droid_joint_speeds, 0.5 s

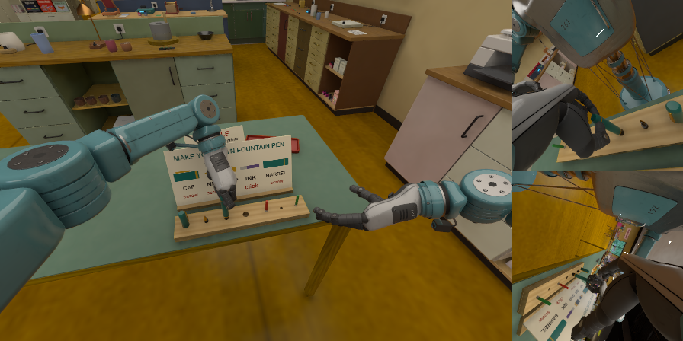R joints 28 85 -39 125 146 -33 -154, 414 -214 160, 76 48 -44, -53 85 0, 96, tips 15 -12 123, 21 104 125, 4 106 126. L joints 89 3 -90 42 120 -98 -112, 493 36 94, 0 -1 -100, 89 47 -1, 4, tips 18 -33 106, 19 -60 108, 7 -44 63. Torso joints 320. Base. Head -6 43. Camera 146 -8 521, 73 -7 -68, -10 -99 0

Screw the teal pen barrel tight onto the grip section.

[0.00, 0.00, 0.00, 0.00, 0.00, 0.00, 0.00, 0.00, 0.000, 0.000, 0.000, 0.000, 0.000, 0.000, 0.000, 0.000, 0.000, 0.00, -0.01, 0.01, -0.01, -0.01, -0.01, -0.01, 0.95, 0.000, 0.007, 0.002, -0.001, -0.010, 0.003, 0.000, 0.000, 0.000, 0.000, 0.000, 0.000, 0.000, 0.00, 0.00]
